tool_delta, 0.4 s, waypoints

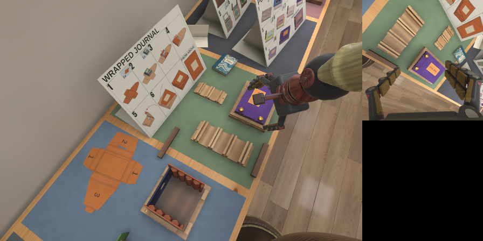R 233 556 326, -7 94 34, -22 -35 91, 117. Base. Camera 747, -2 89 45, 100 3 0

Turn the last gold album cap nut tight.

R500499499500500500515 B500500500
